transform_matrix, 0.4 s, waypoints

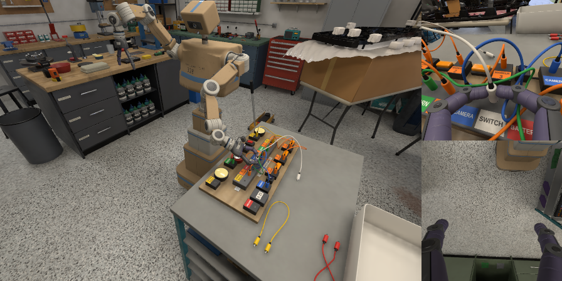R 430 -291 1223, 2 0 -100, 0 100 0, 126, tips 0 -74 146, 0 74 147. L 389 616 909, -30 88 -37, 95 30 -7, 7, tips 0 13 130, 0 -11 130. Base. Camera 1090 830 1551, -65 -47 -60, -59 81 0
right matrix: -1.000 0.001 0.022 0.430 0.001 1.000 -0.001 -0.291 -0.022 -0.001 -1.000 1.223; gripper: 0.126; thumb: 0.000 -0.074 0.146; index: 0.000 0.074 0.147
left matrix: -0.049 0.953 -0.300 0.389 0.376 0.295 0.878 0.616 0.925 -0.070 -0.372 0.909; gripper: 0.007; thumb: 0.000 0.013 0.130; index: 0.000 -0.011 0.130
base: 0.000 0.000 0.000

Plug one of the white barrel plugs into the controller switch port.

left matrix: -0.040 0.952 -0.304 0.390 0.409 0.293 0.864 0.621 0.912 -0.090 -0.401 0.906; gripper: 0.000; thumb: 0.000 0.003 0.124; index: 0.000 0.004 0.122
